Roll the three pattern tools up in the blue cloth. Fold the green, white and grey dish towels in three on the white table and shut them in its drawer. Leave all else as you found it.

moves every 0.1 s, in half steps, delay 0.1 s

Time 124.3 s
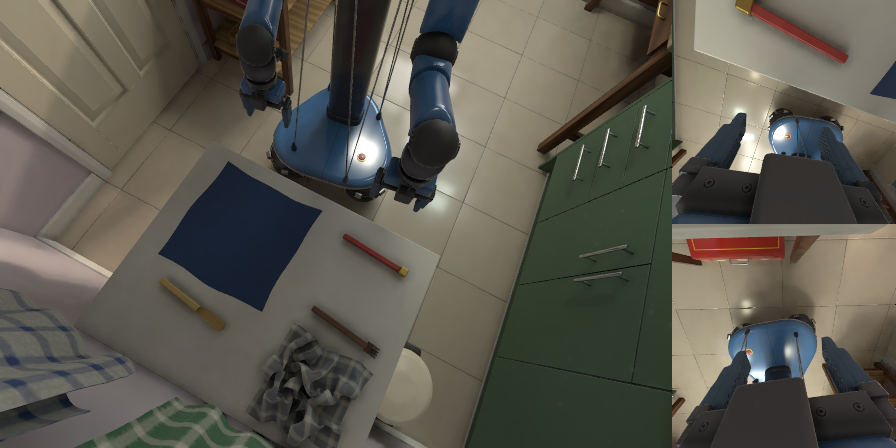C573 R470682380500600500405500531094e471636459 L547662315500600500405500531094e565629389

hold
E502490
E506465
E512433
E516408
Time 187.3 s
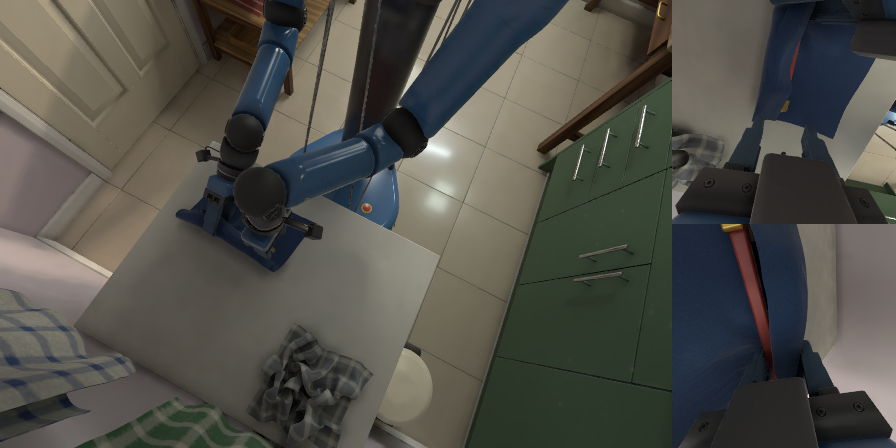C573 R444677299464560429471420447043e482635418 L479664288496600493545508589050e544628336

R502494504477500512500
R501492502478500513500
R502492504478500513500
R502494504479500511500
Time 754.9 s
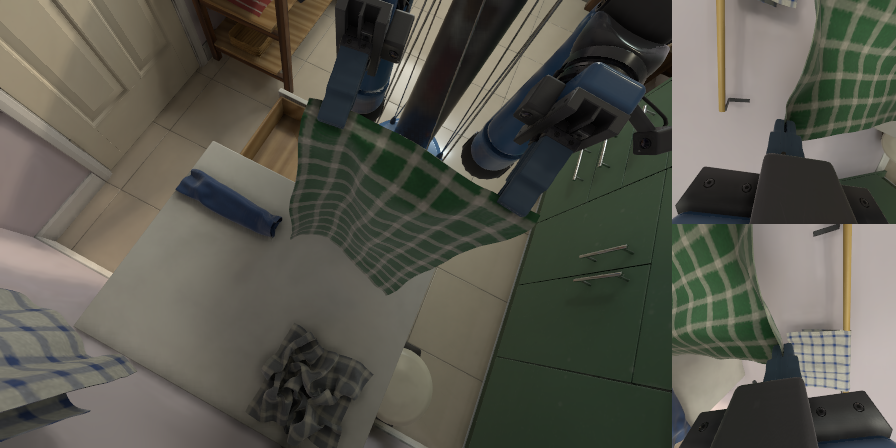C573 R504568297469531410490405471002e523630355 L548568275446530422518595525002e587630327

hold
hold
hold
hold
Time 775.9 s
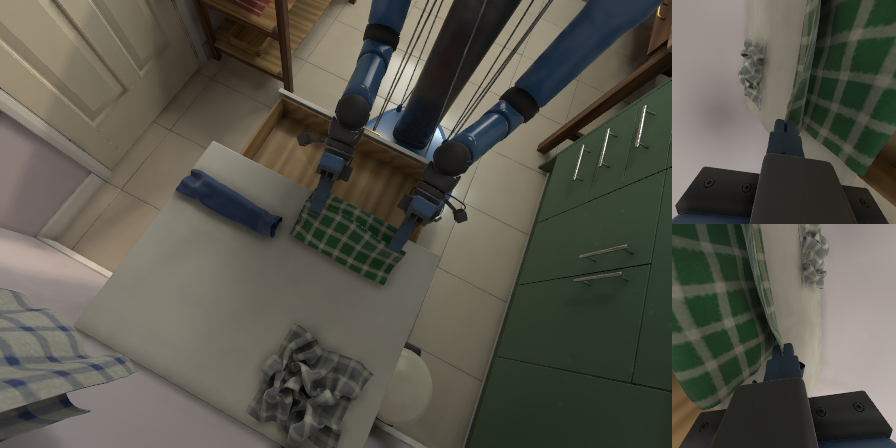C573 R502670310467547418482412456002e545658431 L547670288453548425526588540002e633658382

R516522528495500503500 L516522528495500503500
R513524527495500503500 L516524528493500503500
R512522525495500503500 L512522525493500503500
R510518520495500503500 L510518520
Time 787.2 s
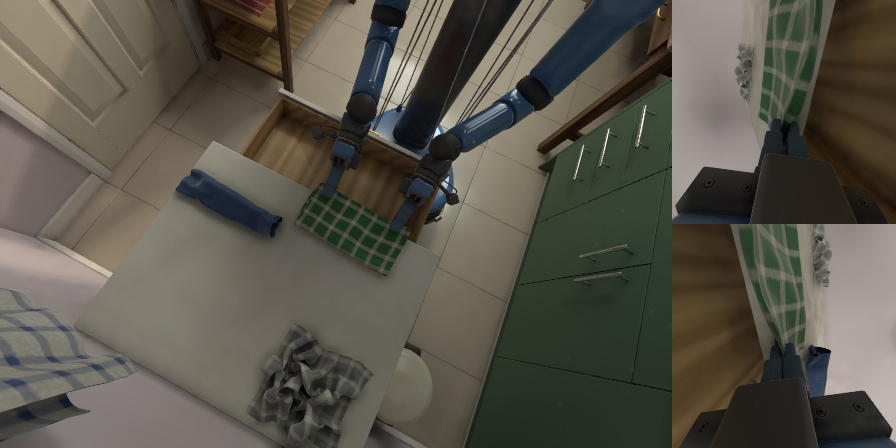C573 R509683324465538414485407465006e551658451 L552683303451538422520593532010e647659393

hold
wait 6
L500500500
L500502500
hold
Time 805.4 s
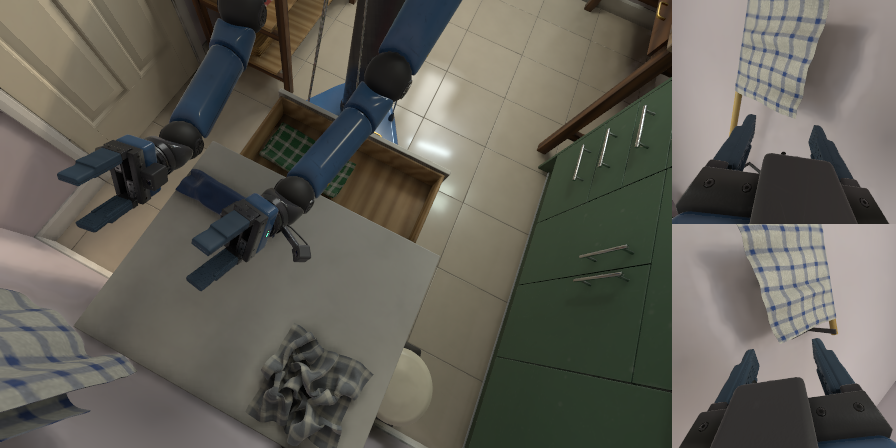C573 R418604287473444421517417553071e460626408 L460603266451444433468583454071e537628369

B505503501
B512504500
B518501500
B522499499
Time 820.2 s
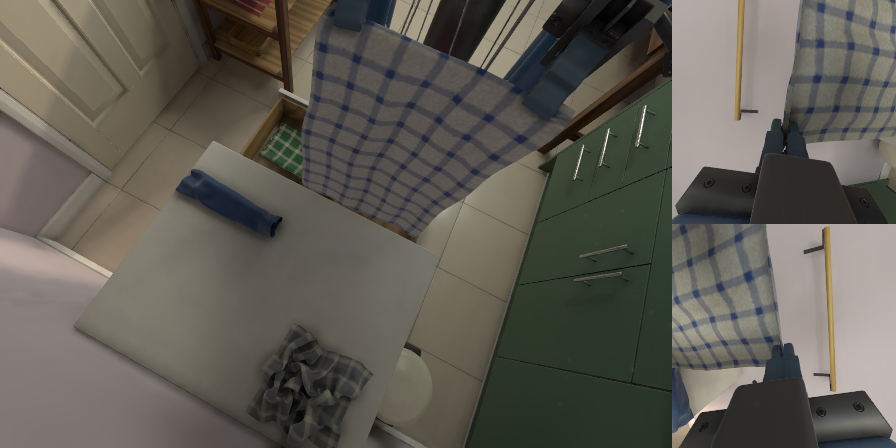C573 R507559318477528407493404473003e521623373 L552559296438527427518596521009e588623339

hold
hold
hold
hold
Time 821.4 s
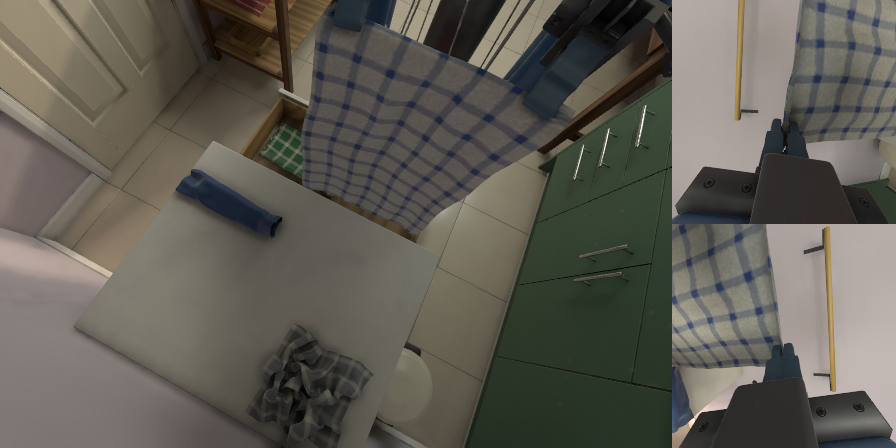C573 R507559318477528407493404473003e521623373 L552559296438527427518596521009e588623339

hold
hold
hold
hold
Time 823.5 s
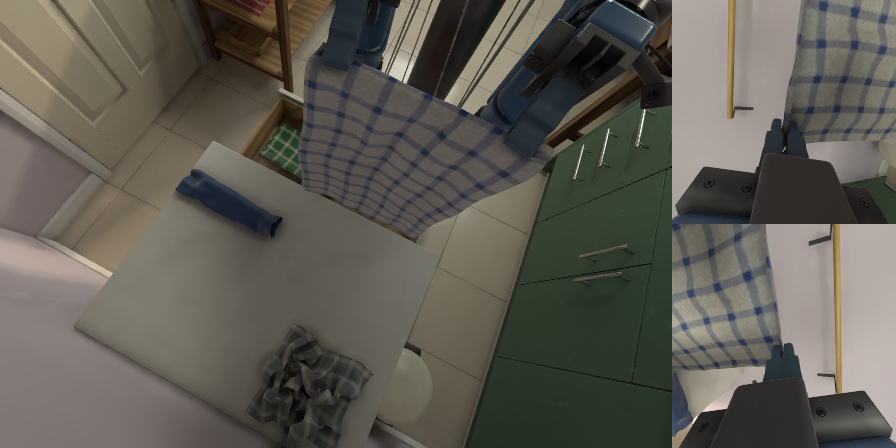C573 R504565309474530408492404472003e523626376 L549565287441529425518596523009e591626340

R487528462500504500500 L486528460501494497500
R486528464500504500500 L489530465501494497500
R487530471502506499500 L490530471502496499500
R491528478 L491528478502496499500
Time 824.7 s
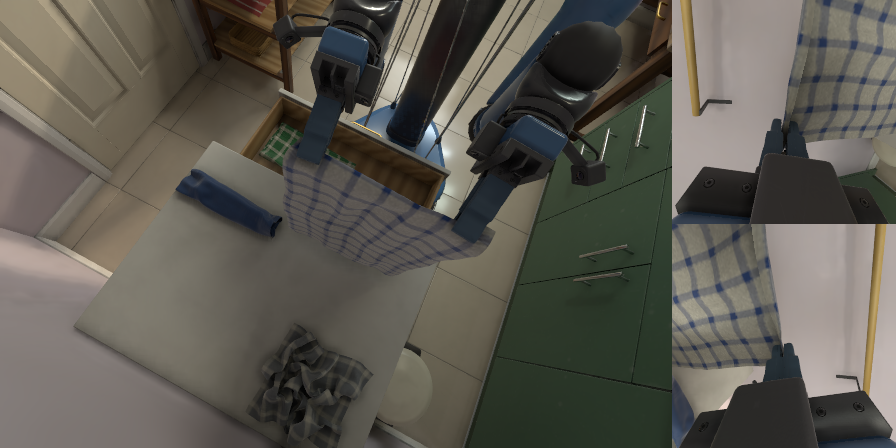C573 R498583294466533412488406469003e526634383 L542583271449534421519594528009e596634346

R500500500
hold
hold
hold
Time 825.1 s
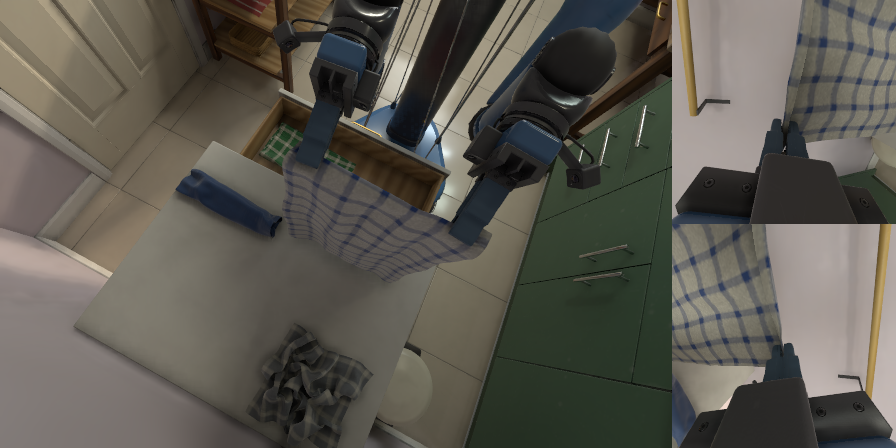C573 R498584293466534412488406468003e526634383 L542584271449534421519594528009e596635346

hold
hold
R500498500 L500498500
hold
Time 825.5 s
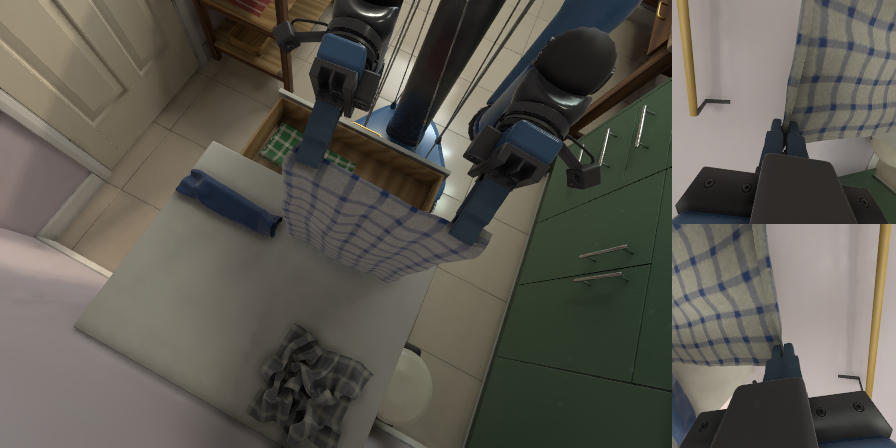C573 R498584293466534412488406468003e526634383 L542584271449534421519594528009e596635346

hold
L500500500
hold
hold
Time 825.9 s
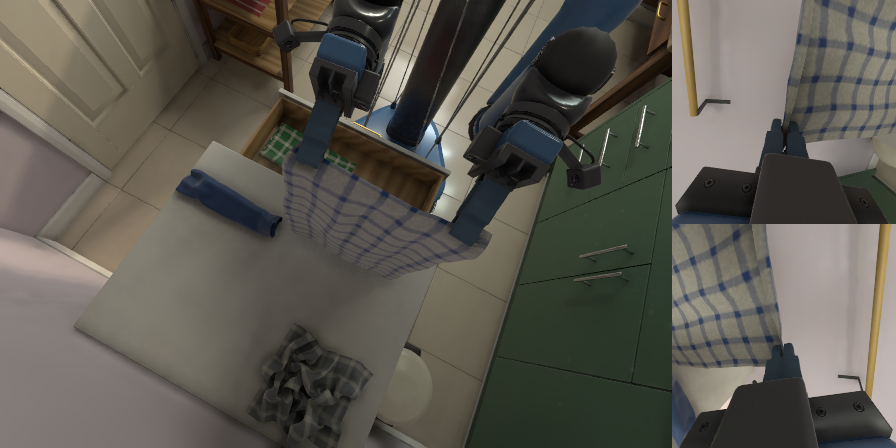C573 R498584293466534412488406468003e526634383 L542584271449534421519594528009e596635346

hold
hold
R502504504 L502504504
R504510507500498500500 L505508504500498500500
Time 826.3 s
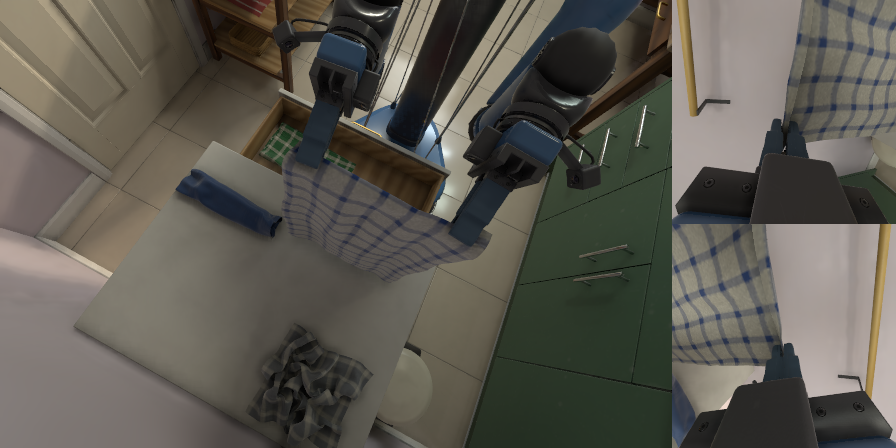C573 R498584293466534412488406468003e526634383 L542584271449534421519594528009e596635346

R508512512 L507512510
R508512516 L509514518
R510512520 L511512521
R511512521 L511510521
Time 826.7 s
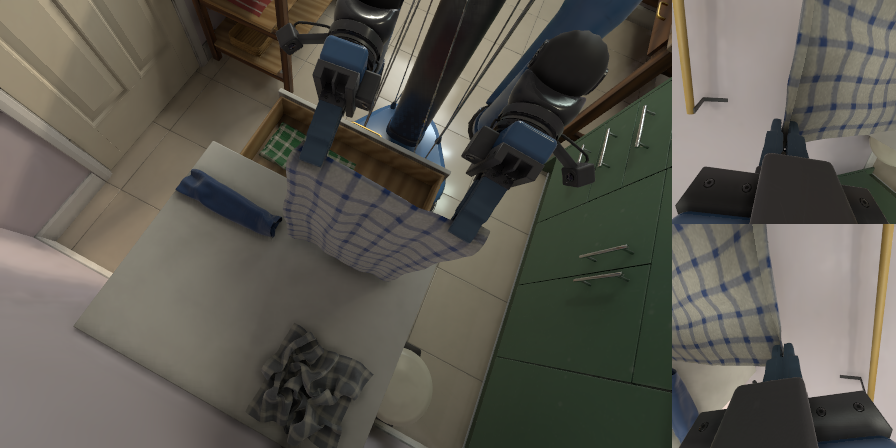C573 R499587296467534412488406468003e527637385 L544587273449534421518594529009e597637349

R511512521 L511510521
R511510521 L509512522502500499500
R511512521 L508514520
R511516521 L510516520
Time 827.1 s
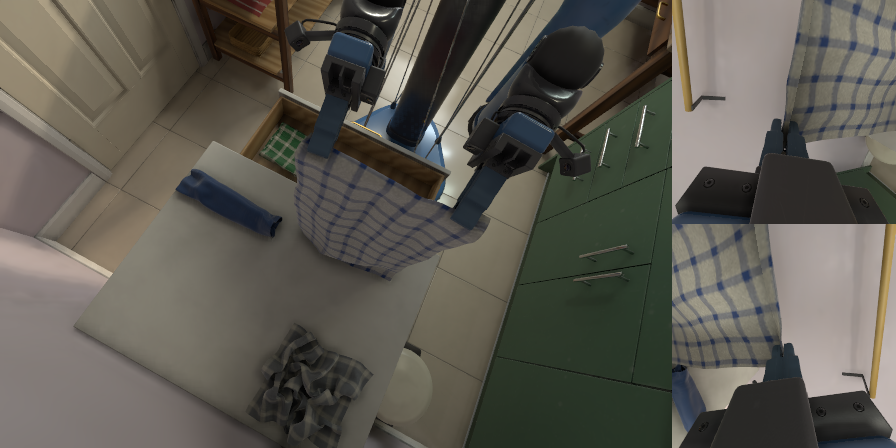C573 R501589300467534412488406468003e528640389 L546590278449534421519594529009e599640352

R510520520502500499500 L511520521
R510522520 L511522521
R510524520 L510524520502500499500
R510524520 L510524520
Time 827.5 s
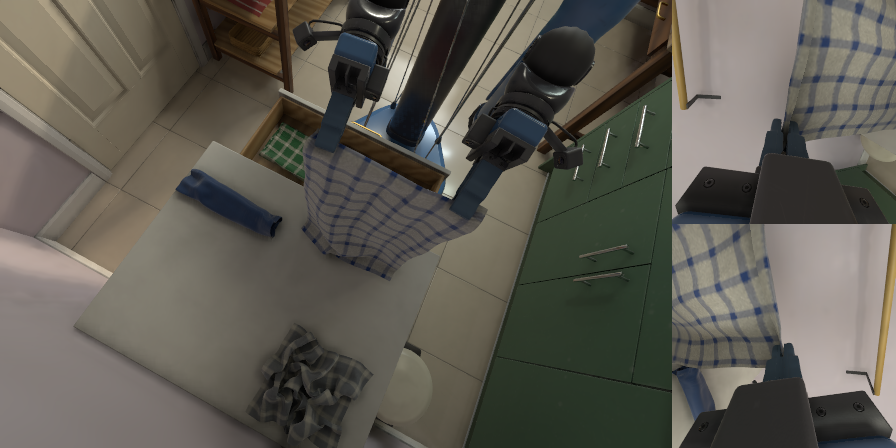C573 R504594305467535412488406467003e530643394 L548594282449535421519594529009e602644357

R510524520502500499500 L510522520
R510522520 L510522520
R508518516 L508518516
R506514512 L505512511502500499500
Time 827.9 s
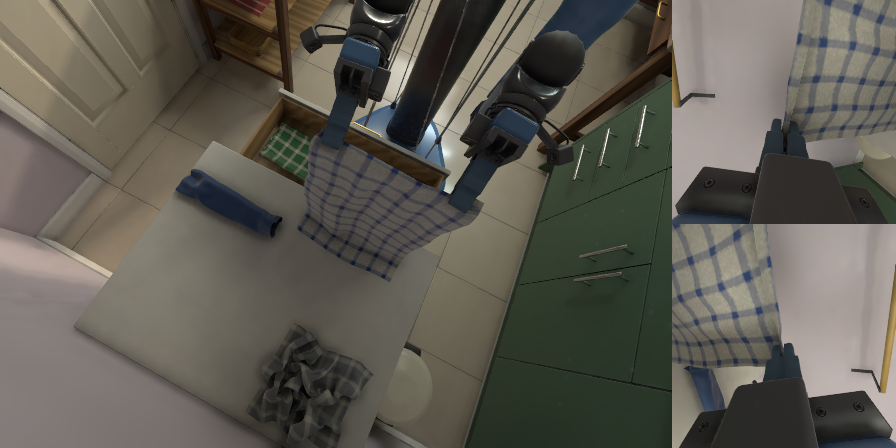C573 R506599309467536412487407467003e532647400 L550599287450536421519593530009e606648362

L503506505
hold
hold
hold
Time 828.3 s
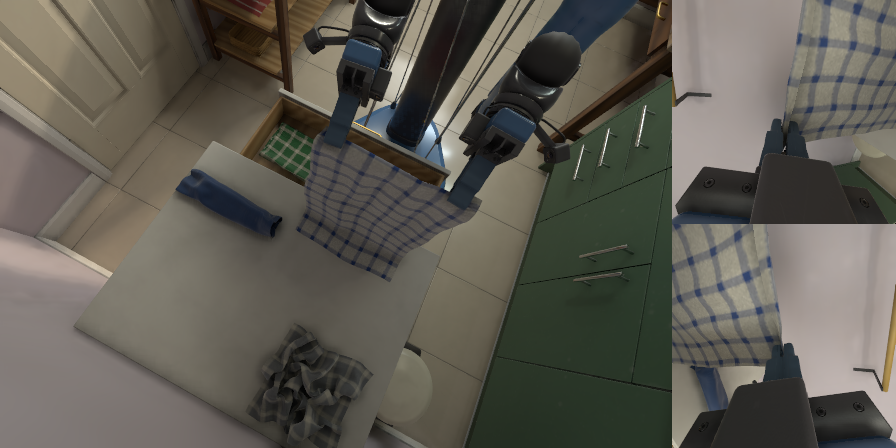C573 R507601311467536412487407467003e532649403 L551601288450536422520593531009e607649364

hold
hold
hold
hold
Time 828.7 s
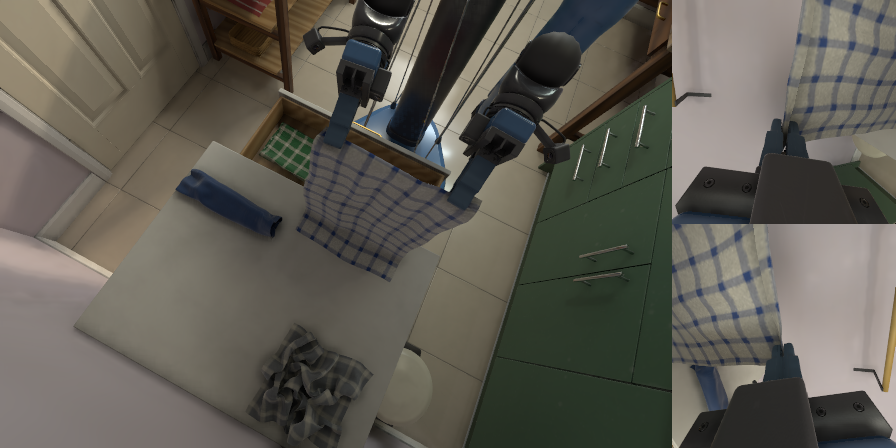C573 R507601311467536413487407467003e532649403 L551601288450536422520593531009e607649364

hold
hold
hold
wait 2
R503504505 L503506505
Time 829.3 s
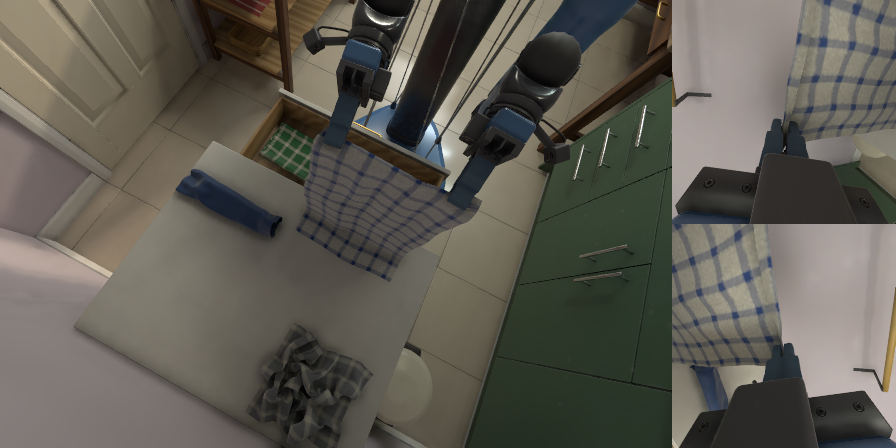C573 R507601311467536413487407467003e532649403 L551601288450536422520593531009e607649364

R505510511 L505510511
R508516516502502499500 L508516516
R510520520 L510522520
R511522521 L511522521
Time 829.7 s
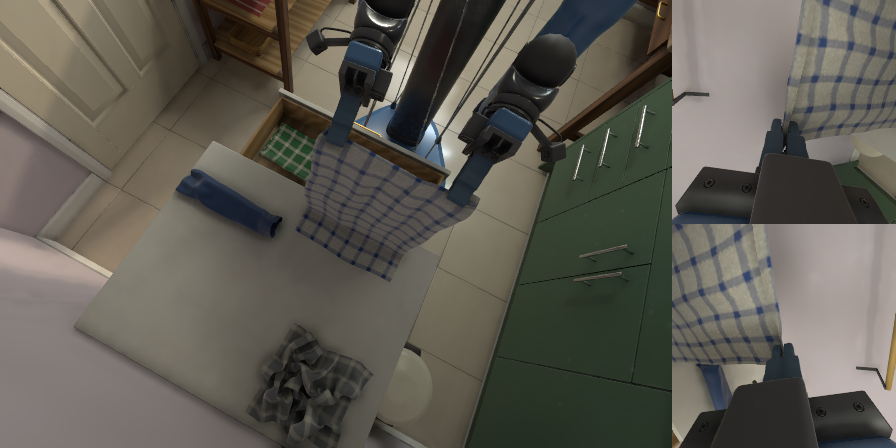C573 R508604313467536413487407466003e533650405 L552604291450536422519593531009e609651366

R511522521 L511522521
R511522521 L511524521
R511524521 L511524521500498500500
R511524521503502501500 L510522520
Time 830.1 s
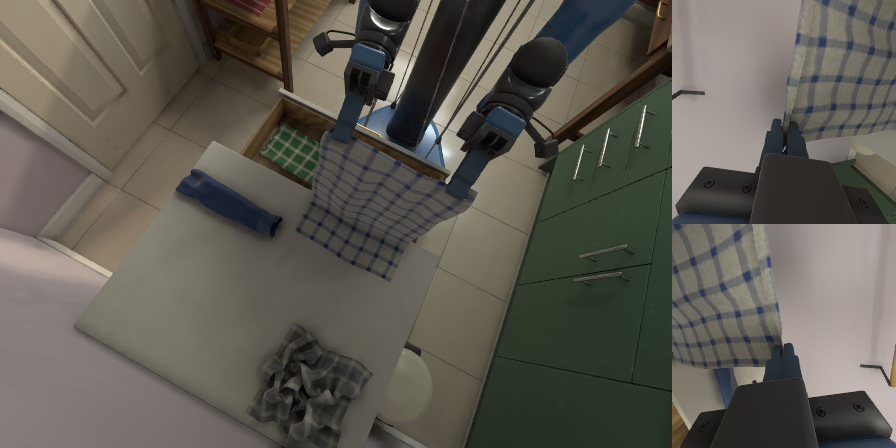C573 R510609318467536413487407466003e535653413 L555609295450536421519593531009e614654373

R511522521 L508522520
R510522520 L511524521501500497500
R508524520 L511524521
R510522520 L510522520
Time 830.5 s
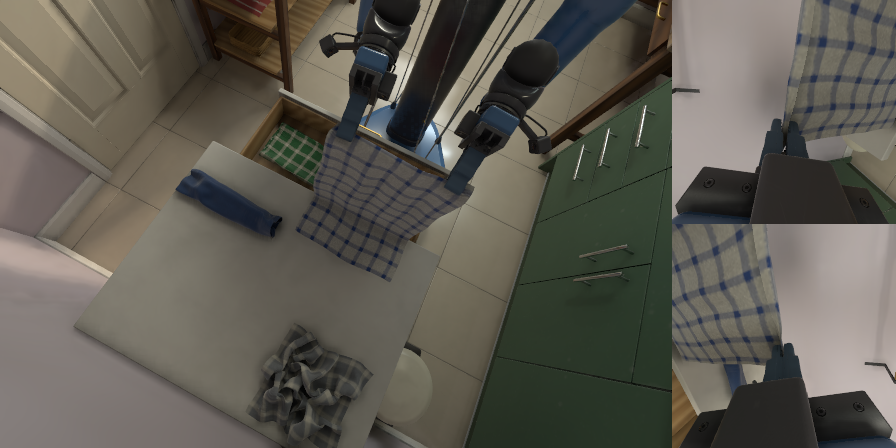C573 R513614322466537414487407465003e537656420 L557615300451537421520593531009e620656379

R510522520502502499500 L509522518
R506522512 L506522512
R503520505 L503520505
R499518498 L499518498
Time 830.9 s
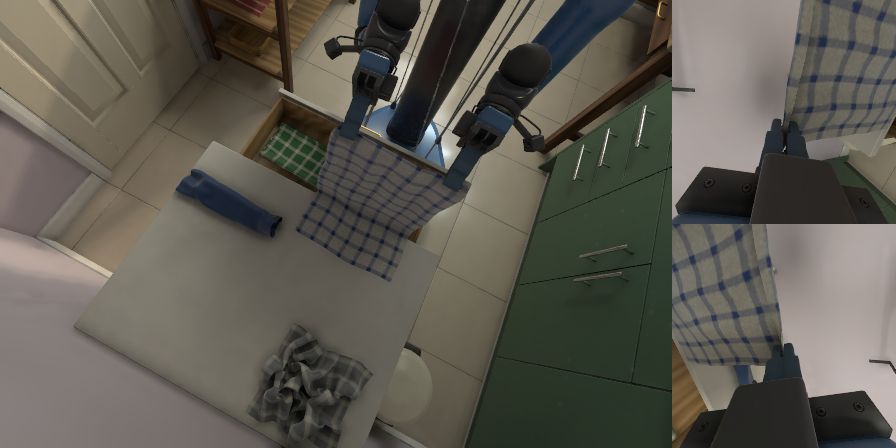C573 R514619326465538414486408465003e538657428 L559619303451537421520593531009e625658385

R497518495 L497518495
R495520491 L495518491
R494520488 L494520488
R492522484 L494522483502498499500
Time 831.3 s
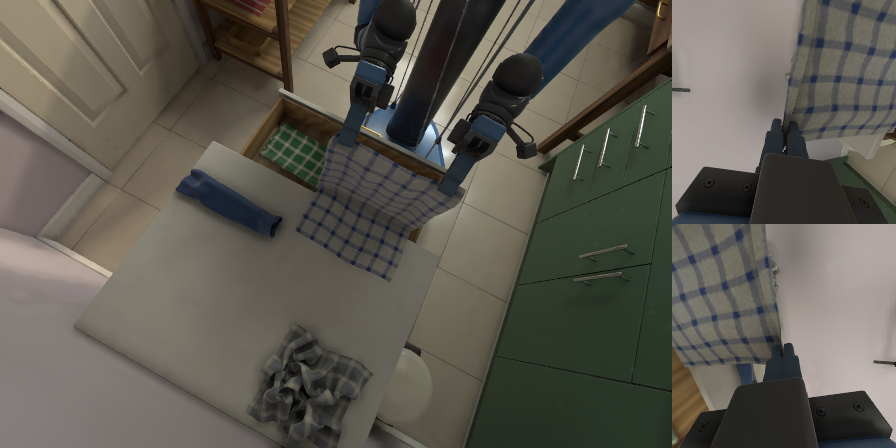C573 R514624324465538414486408464003e538658431 L558624302451537421520593531009e627658387

R490522480502500499500 L492522480
R489522479 L489522479
R490522480 L489522479502500499500
R490522480502500499500 L490522480
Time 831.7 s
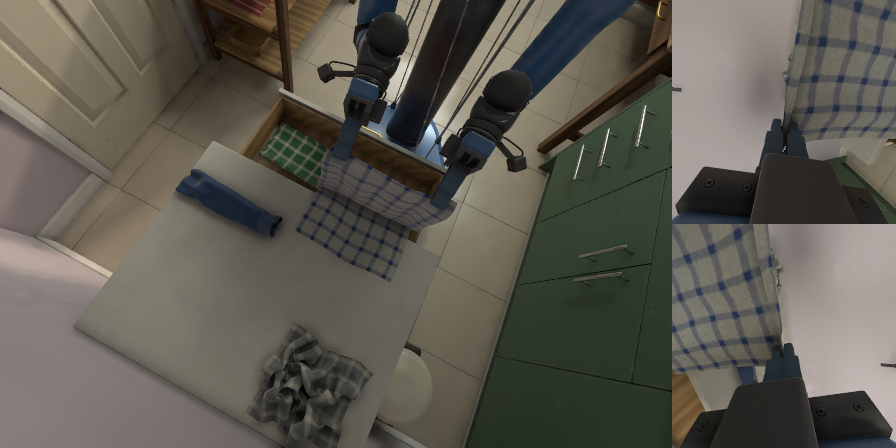C573 R511629320465539415486408464003e538658430 L556629297452538421521592532009e627658387

R490522480 L490522480
R489522479 L490522480
R490522480 L489522479502500499500
R490522480502500499500 L489522479
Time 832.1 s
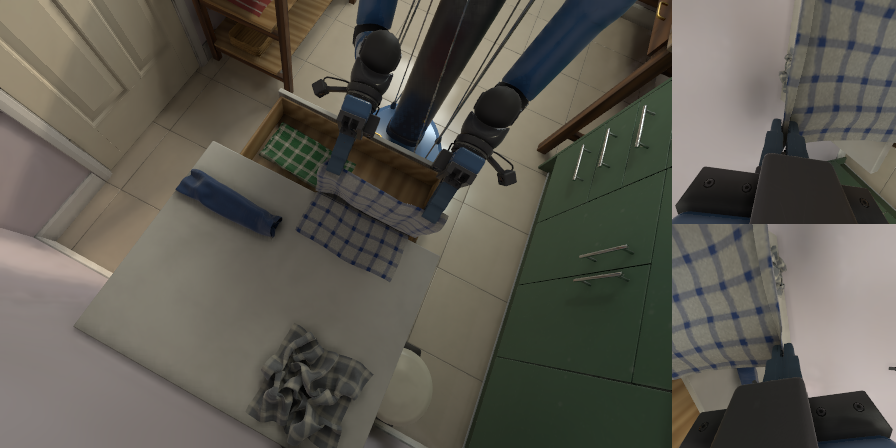C573 R509634315465540415485408463003e537658429 L553634292452539422521592533009e626658386

R490522480 L490520480
R492518484 L492518484
R495512489 L495512489502500499500
hold
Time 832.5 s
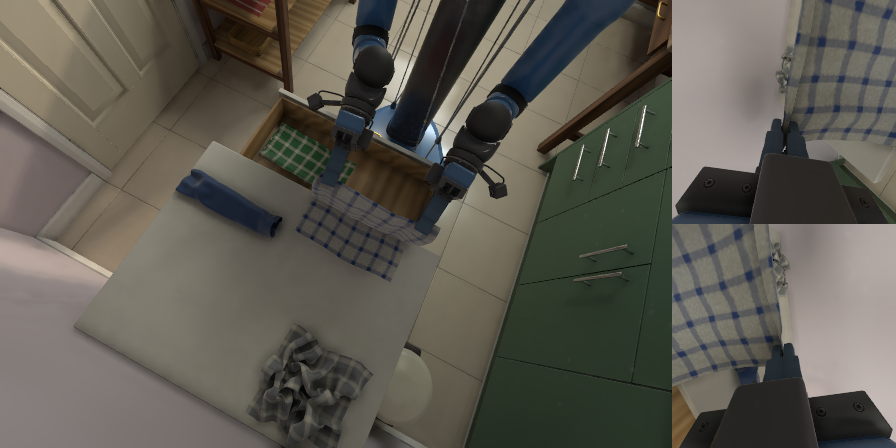C573 R507639311466541415485409462003e537657428 L551639288452540422521592534009e625658384

R500500500 L500500500
L500500500
hold
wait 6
R495506491502500499500 L496506493
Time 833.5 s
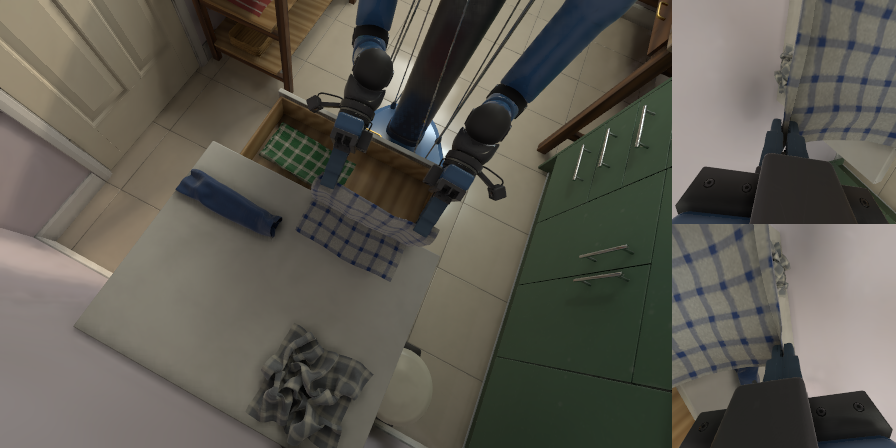C573 R507639311466541415485409462003e536657428 L551639288452541422522591534009e625658384

R491512482504500498500 L492512484502500499500
R485518472505500497500 L486518473505500497500
R483524466507500496500 L482524464507500496500
R481528463507500496500 L481526463507502496500
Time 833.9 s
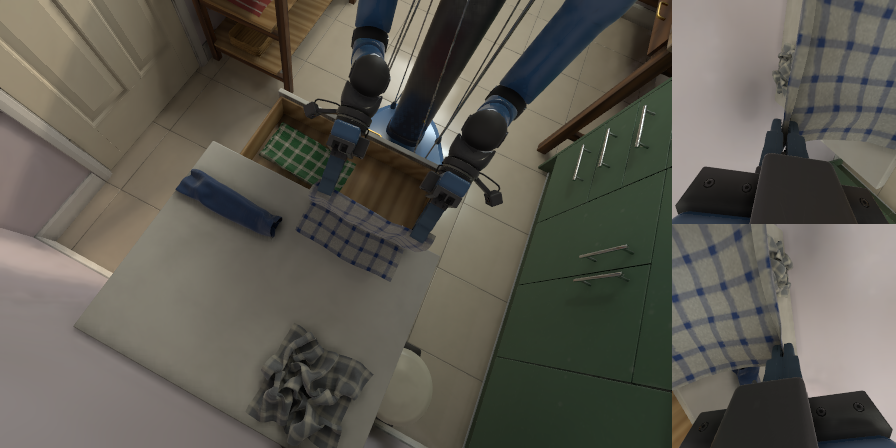C573 R505641307466543416484410460003e536657424 L549641285453543423523590536009e623657381

R481528463507500496500 L482526464507502496500
R482526464508500498500 L483526466507500496500
R483526466508500498500 L484526465507500496500
R484526470505500497500 L484526468505500497500
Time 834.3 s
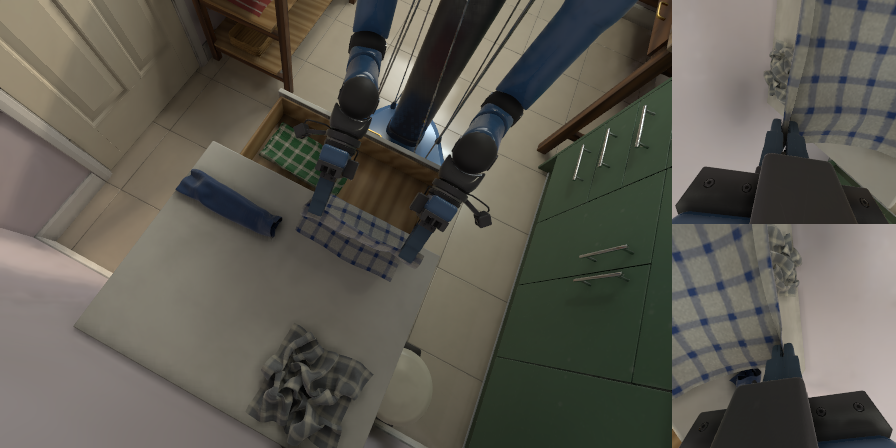C573 R501648299467549419482413455003e533654417 L545648276453548426526588541009e618655375

R486524473505500497500 L485524472504500498500
R487524475505500497500 L486524473504500498500
R487524475504500498500 L486524473505500497500
R487524475504500498500 L486524473
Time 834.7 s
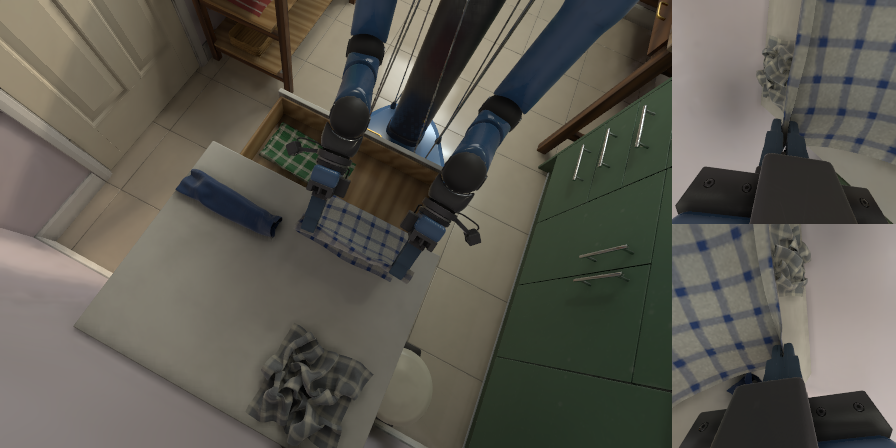C573 R497654292468553421480415451003e532652411 L542653269454552428527586544009e615653370

R488526477505500497500 L486524473503500496500
R488524477 L487526475504500495500
R488524477504500500500 L487524475
R490520480504500500500 L490518480504500498500
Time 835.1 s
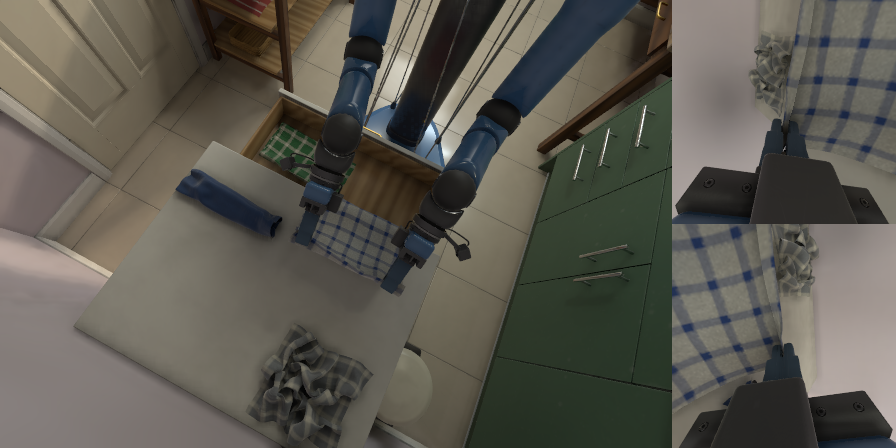C573 R494659287469556423479417449003e530650406 L538659263456555430530583547009e611651365

R494514488504500498500 L493512486
R497506495
hold
L500498500
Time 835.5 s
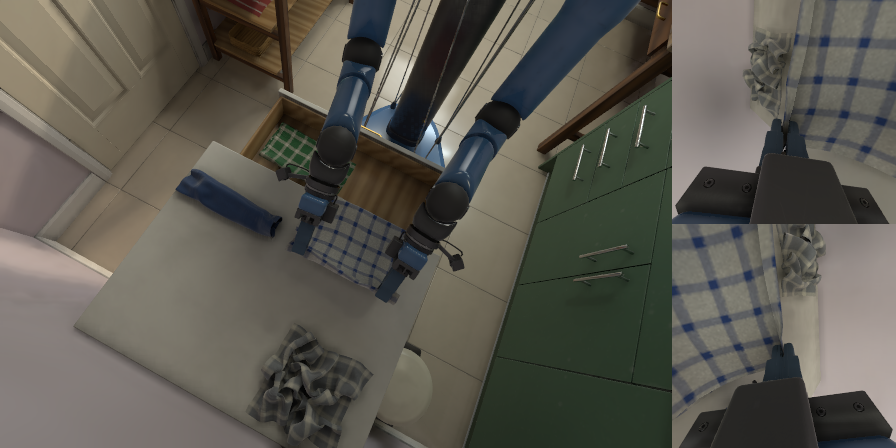C573 R493663283470558424478418446003e529649403 L537663260456557431530582548009e610649362

hold
hold
hold
R505500511498500501500 L506500512
R511500521 L514500527
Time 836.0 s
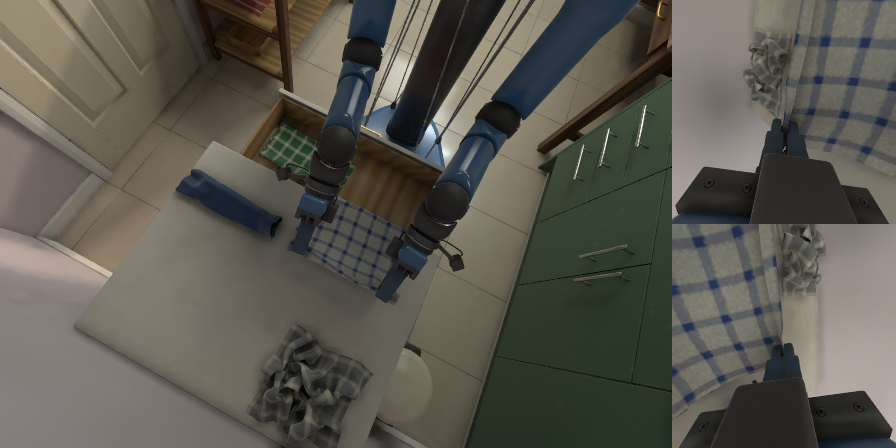C573 R493663283470558424478418446003e529649403 L537663260456557430530582548009e610649362

R518502536496500502500 L521504541498498501500
R524504546495500503500 L526506550496498502500
R526508550493500504500 L527508553495500503500
R526510550493500504500 L527510552493500504500
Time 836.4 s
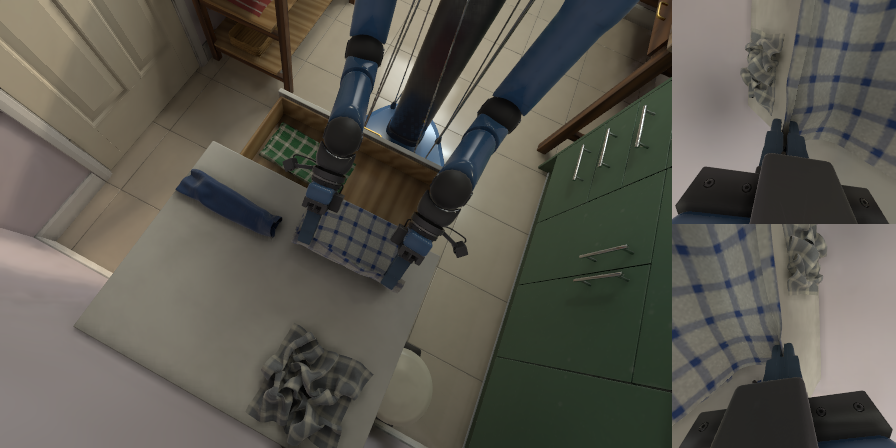C573 R496663289469556423479417448003e532652411 L540663266456556430530583548009e615653369

R525514548495500503500 L525514548493500504500
R522516547494500501500 L524516546494500505500
R520518544492500502500 L522518543496500505500
R519520542493500504500 L521520541495500503500
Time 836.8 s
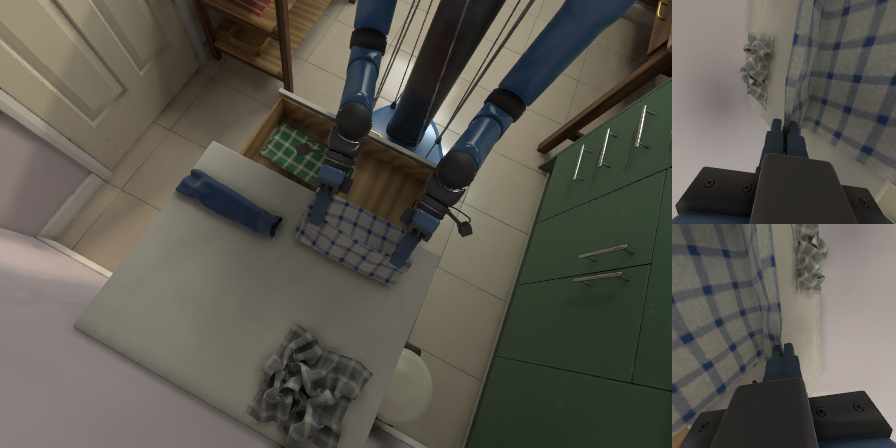C573 R502666302468551420481414453003e535657425 L547666279455551427527586543009e623657381

R518522540495500503500 L520522539493500504500
R517524538495500503500 L519524537493500504500
R515524533493500504500 L516524532495500503500
R513522529492500502500 L515522528495500503500
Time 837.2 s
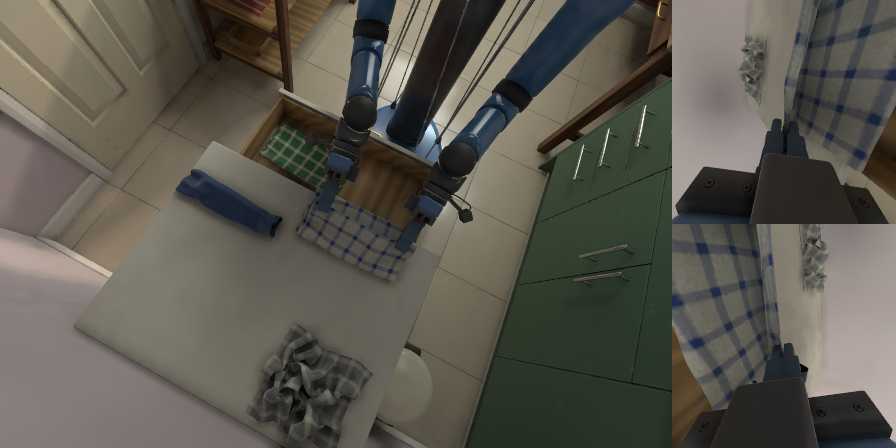C573 R506671311467546418483411457003e538658437 L551671288453546425524589539009e631659391

R511522526494500501500 L513522525495500503500
R510522524495500503500 L512522523496500505500
R510524524495500503500 L512522523494500505500
R510522524495500503500 L512522523493500504500
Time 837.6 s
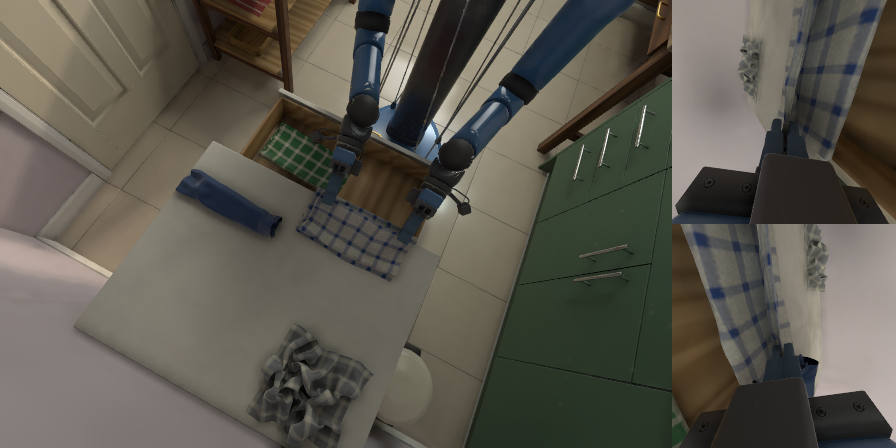C573 R509676317466541415485409462003e539659445 L554676294452542423522591536009e637659397

R508518520495500503500 L510520520
R505512513 L506512512498500501500
R504506507 L504506507498500501500
R501502502
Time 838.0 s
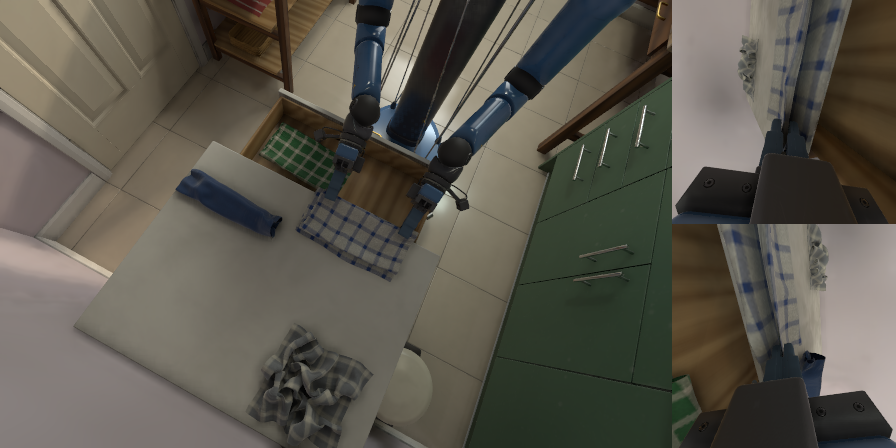C573 R511680321465538414486407465003e539658451 L556680298451538422520592533009e641658401

hold
hold
R497498504498500501504 L501500502500500500504
R497498508498500501514 L502500504500498500510
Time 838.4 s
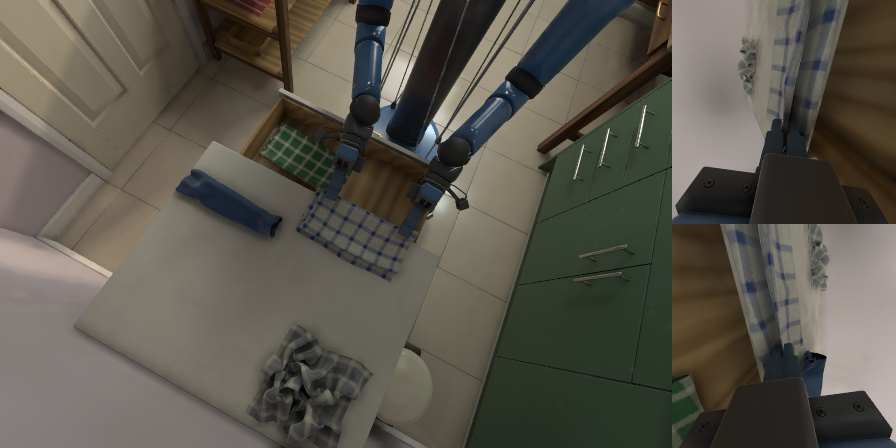C573 R511681321465537414486407465003e539658451 L556680298451538421520593532009e641658401

R499496507 L502498504500498500508
R500494504500500500518 L505494504500500500512
R505494511 L506492512
R510494520500500500503 L508494520500500500505
